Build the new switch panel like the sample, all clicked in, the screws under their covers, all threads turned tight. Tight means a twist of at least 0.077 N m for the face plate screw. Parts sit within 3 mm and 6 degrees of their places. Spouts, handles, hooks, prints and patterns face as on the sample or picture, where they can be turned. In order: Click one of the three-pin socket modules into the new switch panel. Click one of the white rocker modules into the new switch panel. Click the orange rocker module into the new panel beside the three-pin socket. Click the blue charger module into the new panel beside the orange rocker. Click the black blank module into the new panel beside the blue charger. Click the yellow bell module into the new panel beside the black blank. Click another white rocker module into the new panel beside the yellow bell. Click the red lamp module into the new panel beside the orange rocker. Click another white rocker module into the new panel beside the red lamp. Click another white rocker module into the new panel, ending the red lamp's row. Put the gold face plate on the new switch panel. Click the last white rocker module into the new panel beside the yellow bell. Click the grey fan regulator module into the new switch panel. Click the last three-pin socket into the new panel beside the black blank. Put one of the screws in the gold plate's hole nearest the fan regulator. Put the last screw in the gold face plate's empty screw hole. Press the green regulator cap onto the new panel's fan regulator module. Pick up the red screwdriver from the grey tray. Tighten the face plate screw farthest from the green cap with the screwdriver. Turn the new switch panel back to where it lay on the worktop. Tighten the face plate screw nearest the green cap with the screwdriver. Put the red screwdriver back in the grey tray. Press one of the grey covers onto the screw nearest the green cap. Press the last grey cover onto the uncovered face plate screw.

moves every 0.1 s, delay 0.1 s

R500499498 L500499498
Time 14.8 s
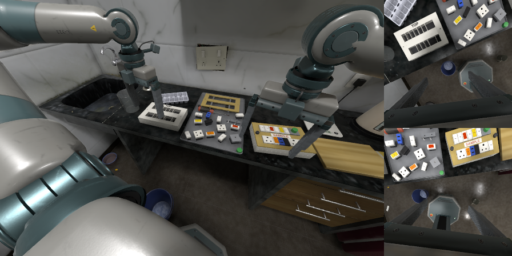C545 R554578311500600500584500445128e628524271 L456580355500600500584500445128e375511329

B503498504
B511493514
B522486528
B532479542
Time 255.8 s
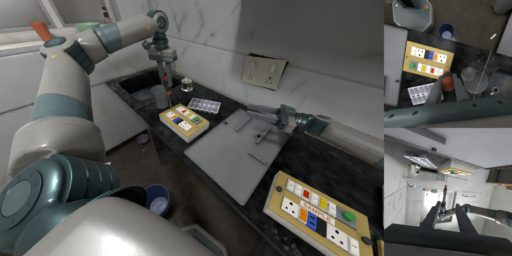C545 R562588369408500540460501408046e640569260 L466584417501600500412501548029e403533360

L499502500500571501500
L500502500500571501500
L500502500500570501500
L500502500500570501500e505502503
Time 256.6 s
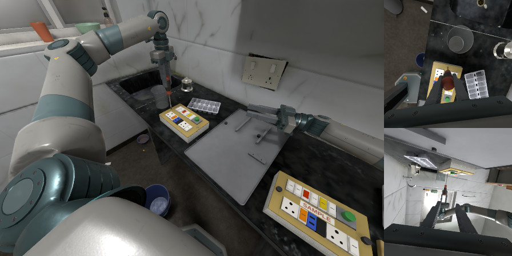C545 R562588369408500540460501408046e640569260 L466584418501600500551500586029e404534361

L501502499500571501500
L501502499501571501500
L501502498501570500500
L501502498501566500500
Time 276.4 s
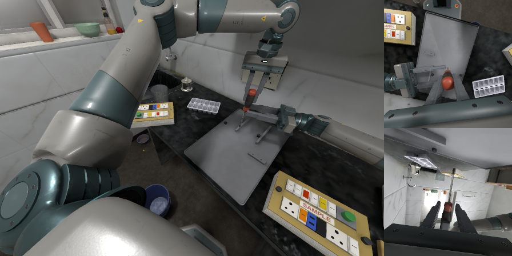C545 R562588368408500540460501408046e640569260 L561577368500600500408500540029e475511362

hold
hold
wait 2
L498500500
hold
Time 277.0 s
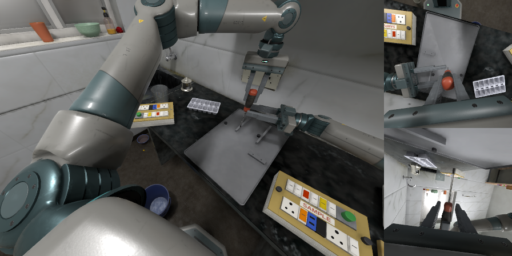C545 R562588368408500540460501408046e640569259 L561577368500600500408500540029e476511362

hold
hold
hold
R494499502
R489499504499500500500
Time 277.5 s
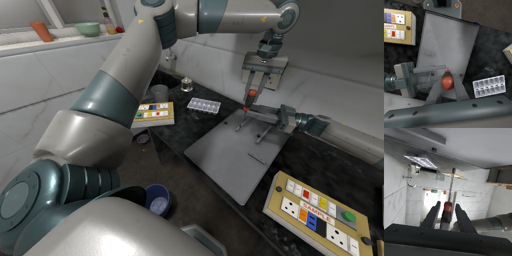C545 R562588368408500540460501408046e640569259 L561577369500600500408500540029e476511363

R489499504
hold
R497499500
hold
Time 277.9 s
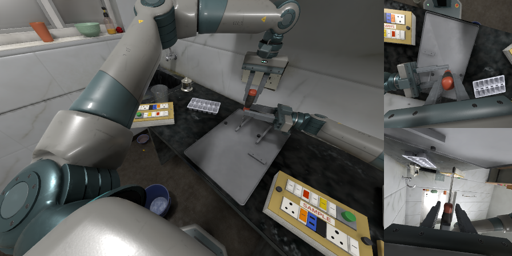C545 R559588370408500540460500408046e639569261 L561577369500600500408500540029e476511362

R499499499500500500460
R499499499500500500460
R499499499500500500460
R500499499500500500490
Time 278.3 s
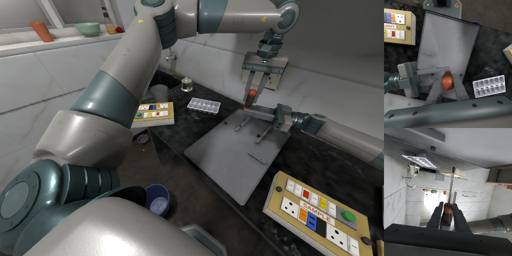C545 R559588370408500540460500408027e639569261 L561577369500600500408500540029e476511363

R500499499500500500490
R500499499500500500490
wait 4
L498499499500500500524
hold
hold
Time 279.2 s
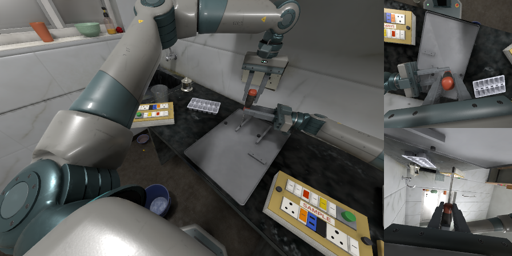C545 R559588370408500540460500408027e639569261 L561577369500600500408500540051e476511363

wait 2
L500499499
L496499491
L490499476
L479499461500501500500e482491500
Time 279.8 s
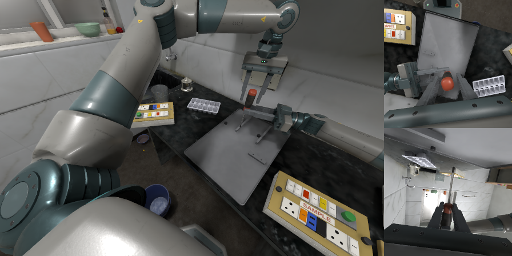C545 R559588370408500540460500408027e639569261 L561577368500600500408500540053e475511363

L467498452500502500500e473489500
L454498461500506500500e461492503
L442499481499511500500e449501507
L434500503499516500540
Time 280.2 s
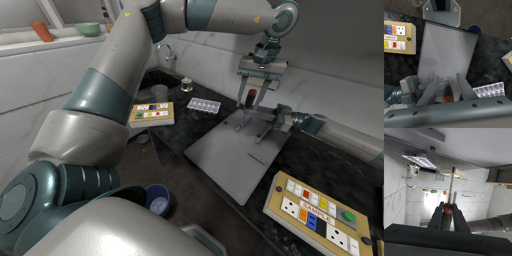C545 R559588370408500540460500408027e639569261 L552577355500600501409500542053e466507363

L431503518499521501540
L432507525499527501540
L434511529500533501535
L437514531500538501500e439528502
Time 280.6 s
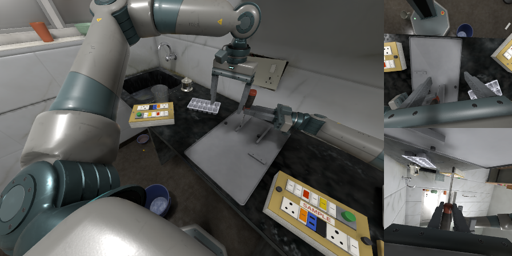C545 R559588370408500540460500408027e639569261 L530578358501600500421500561102e445512365

L438515533500541501500
L439517534500543501500
L439518535500544501500
L439518535501544500500
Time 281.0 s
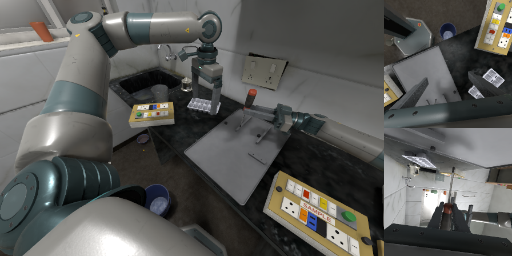C545 R559588370408500540460500408027e639569261 L510583370500600500456500590127e425521366

L439518534501544500500
L440517534501544500500e454526486
L440518534500544501500e459522485
L440518534500544501500e463519484
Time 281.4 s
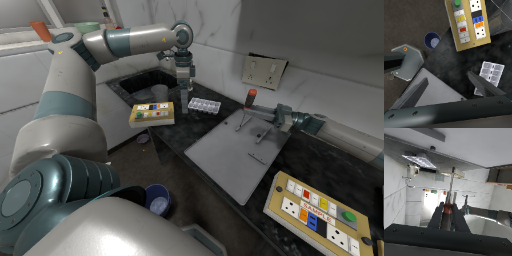C545 R559588370408500540460500408027e639569261 L490589382501600500505500600127e407532362

L440518534501544501500
L441519534501544501500
L440519534501544501500
L441519534501544501500
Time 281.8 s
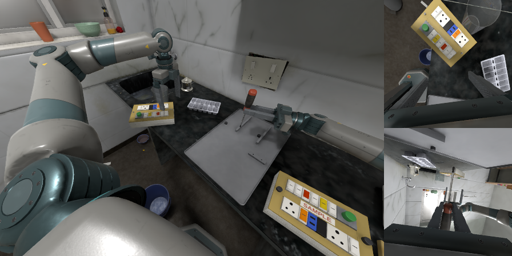C545 R560588370408500540460500408027e639569261 L470596394501600500553500585127e394539356

L440519534501543500500
L443522533501543500500
L445529531501541500500
L455536525501536501500
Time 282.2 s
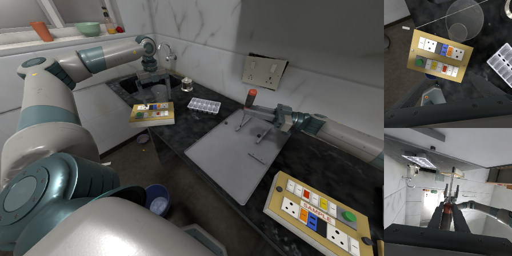C545 R560588370408500540460500408027e639569261 L450603406501600500587500549127e385544350

L469541517501527501500e495508496
L484535509501517501500
L494521503
hold
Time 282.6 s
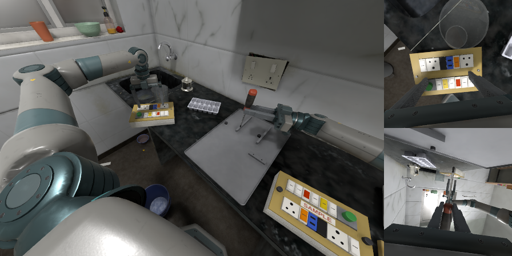C545 R560588370408500540460500408027e639569261 L438616413501600499599500516127e382548348

hold
hold
hold
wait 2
L501497498
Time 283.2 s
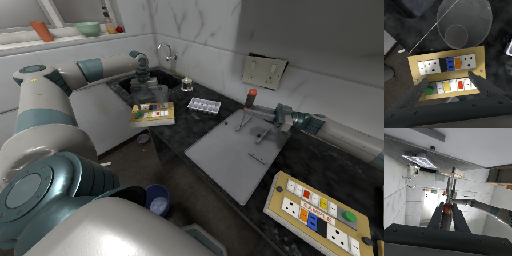C545 R560588370408500540460500408027e639569261 L437618413500600500599500514127e382548348

hold
hold
hold
L501499498
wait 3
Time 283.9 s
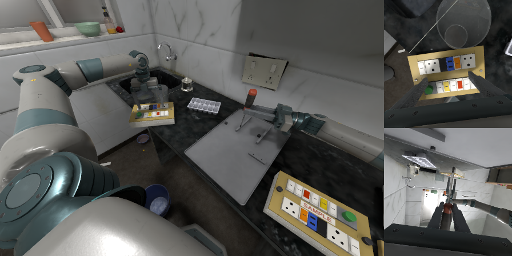C545 R560588370408500540460500408027e639569261 L438618413500600500599500514127e382548348

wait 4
L500503499
L500507499
L500511499
L501512499
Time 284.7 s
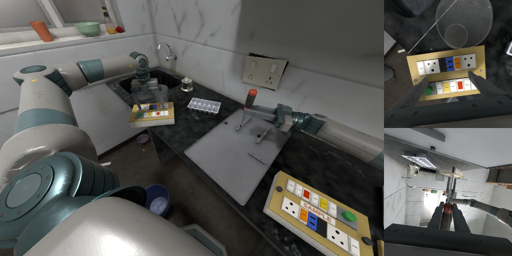C545 R560588370408500540460500408027e639569261 L438619413500600500599500514127e382548348

L501512499500501500500
L501511498500500500500
L501507495500495500500
L502503492500489500500
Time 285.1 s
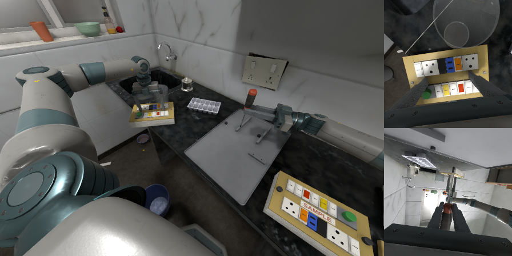C545 R560588370408500540460500408027e639569261 L438624413500600500599500514127e382549348

L503500489500485500500
L505499486500483500500
L506499484500482500500
L507499483500482500500
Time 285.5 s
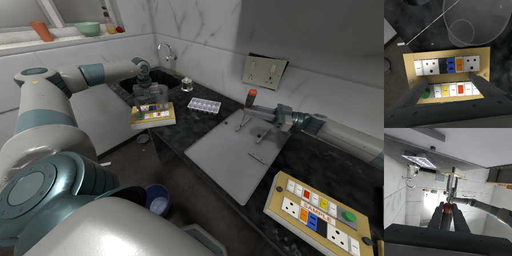C545 R560588370408500540460500408027e639569261 L439624410500600500596500529127e381550347

L508499483500482500500
L509499483500482500500
L509499483500481500500
L509499485500482499500
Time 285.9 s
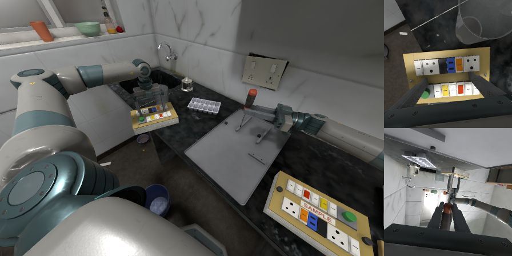C545 R560588370408500540460500408027e639569261 L441624405500600500589500545127e380550346

L507499489500487499500
hold
L503499496
hold
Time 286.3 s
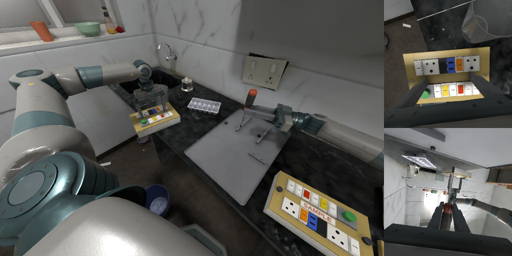C545 R560588370408500540460500408027e639569261 L443624402500600500582500558127e379551345

hold
L507499492500490499500
L512499486500483499500
L516499483500477499500
L518499483500475499500
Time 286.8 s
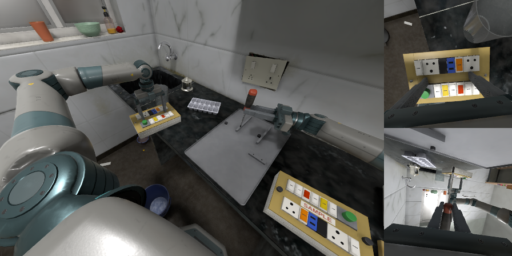C545 R560588370408500540460500408027e640569261 L444624400500600500577500563127e379551345

L519499484500475499500
L520499485500475499500e509496507
L521499485500475499500
L521499487500475499500
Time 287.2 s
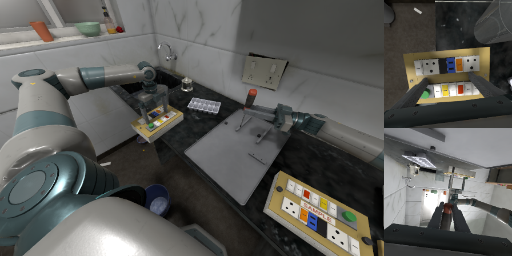C545 R560588370408500540460500408027e639569261 L450624395499600500558500582127e380550346

L522499488500475499500
L523499490500475499500
L523499491500475499500
L524499492500475499500
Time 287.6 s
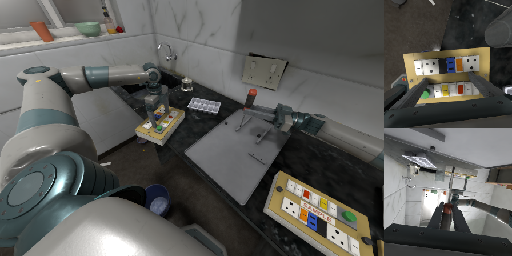C545 R560588370408500540460500408027e639569261 L456624392499600500533500594127e383549349

L524499494500474499500
L524499495500474499500
L524499496500475500500
L523499497500475500500e518496513
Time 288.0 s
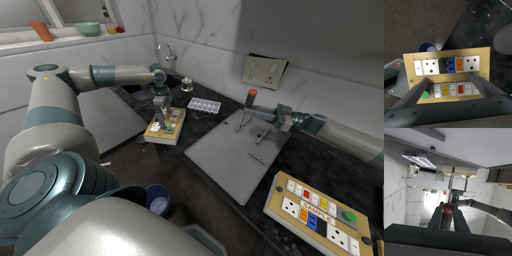C545 R560588370408500540460500408027e639569261 L464624390500600500506500600127e387549353

L523499499500475500500e519494513
L523499501500474499500
L523499502500474499500
L524499504500474499500
